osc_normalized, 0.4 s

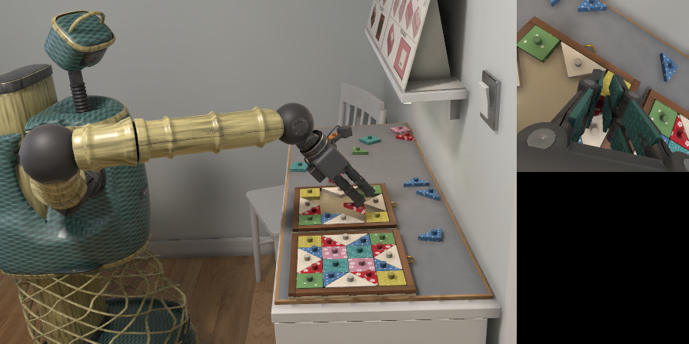R 873 -371 79, 58 23 -78, 37 -93 0, 11. Base. Camera 904 -1589 629, -19 91 -37, 98 17 -9

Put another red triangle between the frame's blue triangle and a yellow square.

[0.001, -0.004, -0.033, 0.000, 0.000, 0.000, 1.00, 0.000, 0.000, 0.000]
